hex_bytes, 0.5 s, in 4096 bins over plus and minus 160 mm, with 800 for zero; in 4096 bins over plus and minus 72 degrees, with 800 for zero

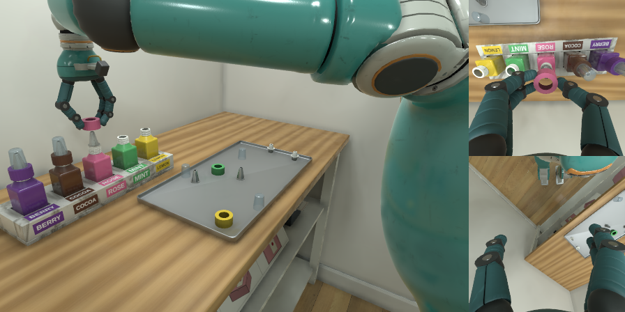R 414 8 702, 0 100 0, -95 0 -31, 126, tips 0 -75 146, 12 74 147, -12 74 147. L -312 187 622, 0 100 1, -58 0 -81, 28, tips 0 23 145, 12 -23 146, -12 -23 146. Base. Camera 1170, 1 39 92, 100 -3 0

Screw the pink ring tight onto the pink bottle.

8008008008008008000008008008008008008008008008007E17FD9877F28037FFE39800800800800800800800800800800800800
